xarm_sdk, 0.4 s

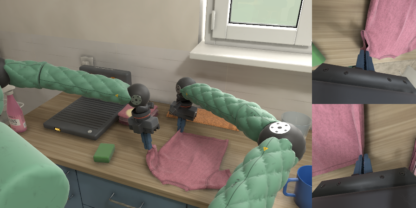R 916 -13 36, 0 10 -99, 2 99 10, 4. L 687 37 84, -3 -17 -98, -19 -97 18, 3. Camera -114 -372 744, 80 37 -47, 41 -91 -2
right.set_servo_cartesian([915.8, -13.4, 36.0, 174.2, 0.0, 179.0])
right.set_gripper_position(28)
left.set_servo_cartesian([686.7, 37.2, 84.1, 169.8, -0.2, -10.9])
left.set_gripper_position(21)

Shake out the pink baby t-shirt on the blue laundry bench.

right.set_servo_cartesian([916.1, -24.7, 40.6, 171.5, -0.1, 179.0])
right.set_gripper_position(41)
left.set_servo_cartesian([685.3, -15.5, 93.7, 172.0, 0.0, -4.2])
left.set_gripper_position(35)
